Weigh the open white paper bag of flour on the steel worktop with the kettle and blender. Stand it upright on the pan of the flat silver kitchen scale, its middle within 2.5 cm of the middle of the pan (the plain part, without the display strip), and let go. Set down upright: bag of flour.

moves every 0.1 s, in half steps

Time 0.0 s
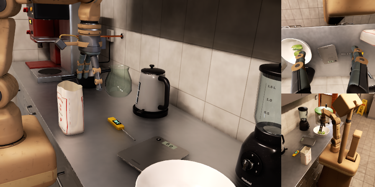C519 R468551427500600500448500585106t500437622i510562623m490562623e416503421

R502500499
R501502506501504502500
R497504515500512504500
R494506529502518508500
R489508541504526511500
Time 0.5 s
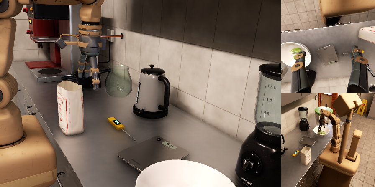C519 R467552430497600501455498589106t500437622i510562623m490562623e417503422

R486508547504530514500
R485510550505534516500
R486510552505534516500
R485510550505534516500
R485510550506534515500
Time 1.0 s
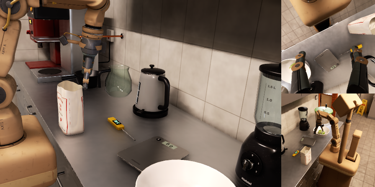C519 R461555446483598507489491599106t500437622i510562623m490562623e420504425

R485512550506534515500
R485512550505534516500
R485512550504534514500
R487510549505534513500
R484510548506534515500
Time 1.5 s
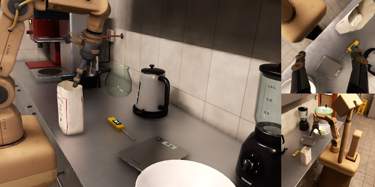C519 R457558460475595518522488597106t500437622i510562623m490562623e423505427

R484512548506534515500
R485514550505534516500
R485514550505534516500
R484514548505534513500
R484514548505534513500
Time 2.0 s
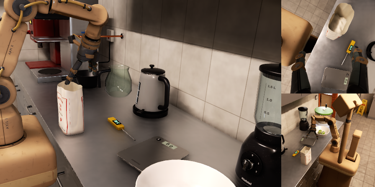C519 R451561474470590530553490584106t500437622i510562623m490562623e423505430

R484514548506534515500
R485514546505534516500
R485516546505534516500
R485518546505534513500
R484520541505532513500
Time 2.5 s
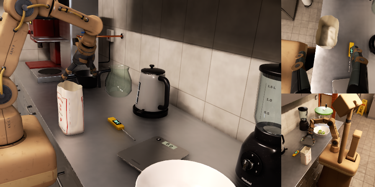C519 R446566488469585543578496563106t500437622i510562623m490562623e423505432

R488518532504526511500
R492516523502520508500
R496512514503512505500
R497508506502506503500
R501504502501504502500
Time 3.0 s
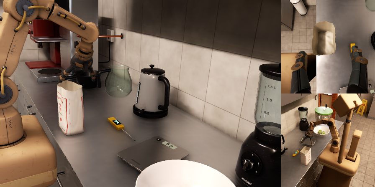C519 R444570493470582549585500552106t500437622i510562623m490562623e422506433

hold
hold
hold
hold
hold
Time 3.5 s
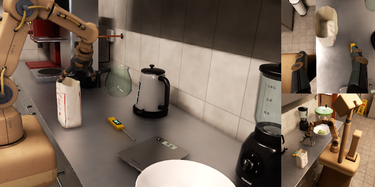C519 R444570493470582549586500551106t500437622i510562623m490562623e422506433

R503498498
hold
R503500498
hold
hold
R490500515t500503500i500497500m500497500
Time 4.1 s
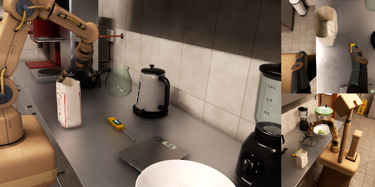C519 R444569493470582549586500551106t500437622i510562623m490562623e422506433

R476500535t500505502i500497501m500497501
R465506555t500517505i500487504m500487504
R459514565t500502500i500499500m500499500
R461532561t500513502i500490502m500490502
R467548551t500493497i500504498m500504498
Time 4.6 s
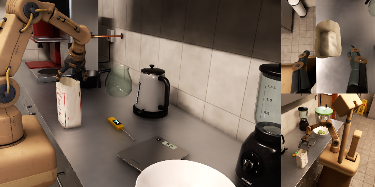C519 R434575508470582549586500552091t500448625i510554625m490554625e422507440

R478550538t500503500i500497500m500497500
R484546528t500491497i500506498m500506498
R489538520t500495498
R493530516
R495520512i500502499m500502499
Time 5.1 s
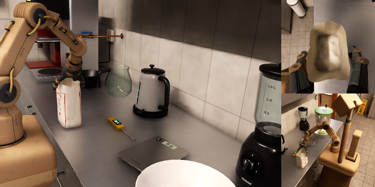C519 R430585515470582549586500551103t500441623i510558624m490558624e423511448

R497512506
hold
R502500499
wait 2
Rt500503500i500498500m500498500
Rt500505500i500495500m500495500
Rt500505500
Rt500504500i500496500m500496500
Ri500496500m500496500
Rt500502500i500496500m500496500
Rt500502500i500496500m500496500
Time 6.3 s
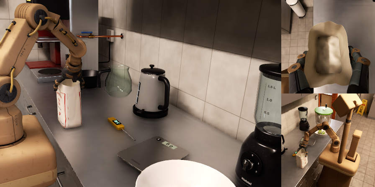C519 R429586516470582549586500551088t500448623i510550623m490550623e423512449

Rt500503500i500496500m500496500
Rt500503500i500496500m500496500
Rt500503500i500496500m500496500
Rt500503500i500496500m500496500
Rt500503500i500495500m500495500
Rt500503500i500501500m500501500
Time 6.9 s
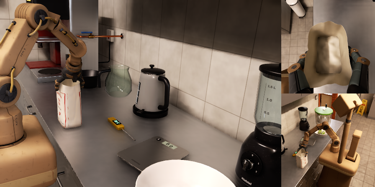C519 R429586516470582549586500551079t500452623i510546623m490546623e423512449

Rt500503500i500501500m500501500
Rt500506500i500494500m500494500
Rt500520500i500482500m500482500
Rt500533496i500471498m500471498
Rt500536494i500470497m500470497
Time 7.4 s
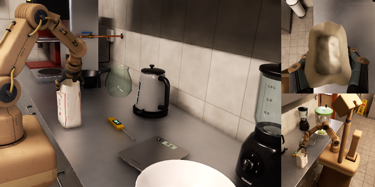C519 R429586516470582549586500551073t500456623i510544623m490544623e423512449

Rt500537492i500470496m500470496
R501494497
R502486496i500471496m500471496
R508470493500502500500
R514452488500504500500
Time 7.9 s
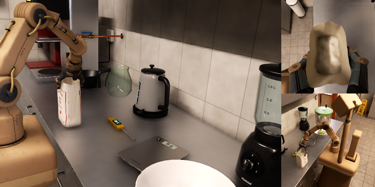C519 R430583516471582549586500551070t500458622i510542623m490542623e423511448

R523450480502506499500
R531448470502508499500
R544464463500510500500
R552482458500512500500
R562492451500516500500
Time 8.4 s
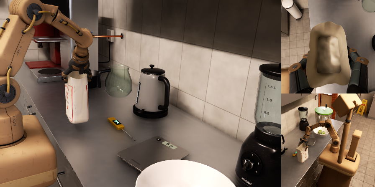C519 R441576508476582552591500542070t500458622i510542623m490542623e423508441

R571492443500518500500
R577496437500520500500
R582496434500522500500
R587494431500524500500
R589492430499524498500
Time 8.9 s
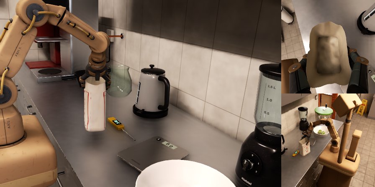C519 R463576491486582556597501523070t500458622i510542623m490542623e428508434

R586494430499522498500
R586494430499522498500
R586492430499524498500
R587492431501524497500
R587492431502524499500
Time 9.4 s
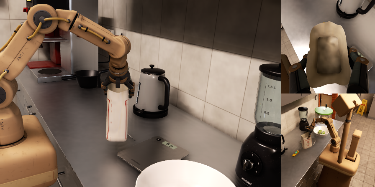C519 R485576475497582557600500505070t500458622i510542623m490542623e438512429

R586492430500524500500
R582492434499522498500
R577492437499520498500
R569492444499518498500
R559492450501518497500
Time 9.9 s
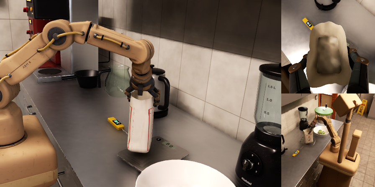C519 R508576458509582556599500484070t500458622i510542623m490542623e449521423

R546492460502514499500
R538492469500510500500
R527492475499508498500
R518492483501506497500
R507490489
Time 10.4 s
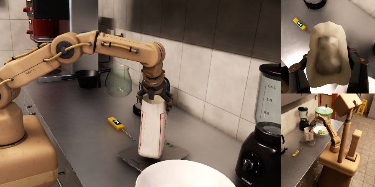C519 R517576451513582556597500476070t500458622i510542623m490542623e455528420

R501490495500502500500
hold
hold
hold
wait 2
R493490495
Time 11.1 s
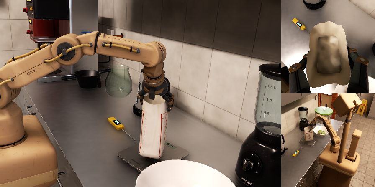C519 R517576451514582555597500476070t500458622i510542623m490542623e456529420

R491490496
hold
hold
hold
R495504496
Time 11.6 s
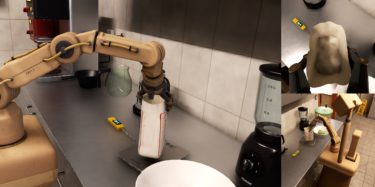C519 R517576451514582555597500476070t500458622i510542623m490542623e455528420

R494514494
R494514494
R497508495
R498504497
R496500498
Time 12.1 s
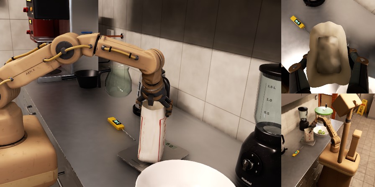C519 R517581451514582555597500476070t500458622i510542623m490542623e455529420

R495496496
R495494496
hold
hold
R499500498t500518498i500485499m500485499
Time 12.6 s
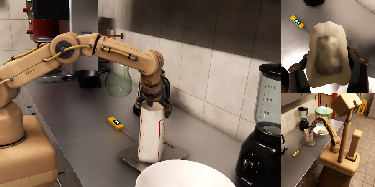C519 R516582451514582555597500476070t500458622i510542623m490542623e455528420

R499498498t500501500i500500501m500500501
Rt500499500i500501500m500501500
Rt500499500i500502500m500502500
Rt500499500i500501500m500501500
Rt500499500i500502500m500502500
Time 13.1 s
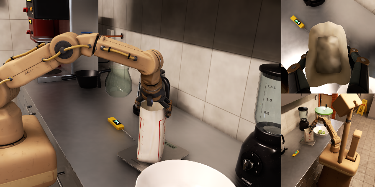C519 R516581451514582556597500476077t500453622i510545624m490545624e455528420

Rt500492500i500508500m500508500
R501496497t500488500i500514499m500514499
R499488491t500482499i500513500m500516499
R497478483t500488500i500511500
R492464474t500494500m500505500
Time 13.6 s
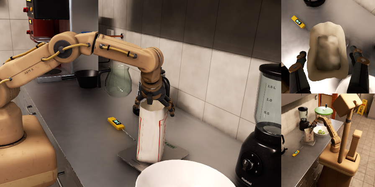C519 R516579449514582556597500476106t500436622i510561623m490562623e455528419

R492452466
R490444459t500501500
R489440458
R491448464
R494462473
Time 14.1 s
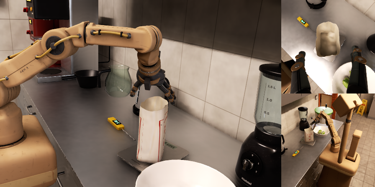C519 R513564439514582556597500476106t500436622i510563624m490563623e453525414

R497474483
R498484489
hold
R501498497
hold
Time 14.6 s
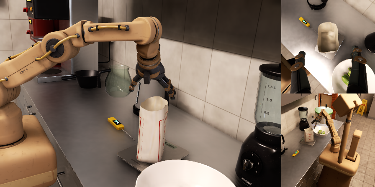C519 R512560436514582556597500476106t500436622i510563624m490563623e454527413

hold
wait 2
R503502501
R505502501
hold
hold
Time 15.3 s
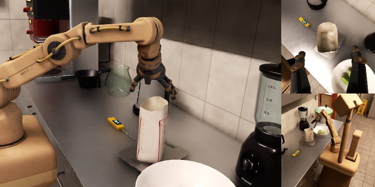C519 R513560436514582556597500476106t500436622i510563624m490563623e454528413

hold
hold
hold
hold
hold
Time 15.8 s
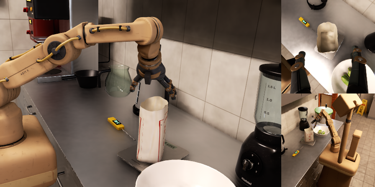C519 R513560436514582556597500476106t500436622i510563624m490563623e454528413

hold
hold
hold
hold
hold
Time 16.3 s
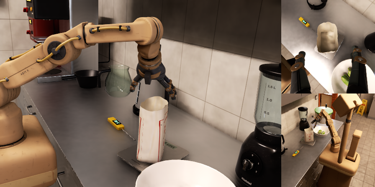C519 R513560436514582556597500476106t500436622i510563624m490563623e454528413

done
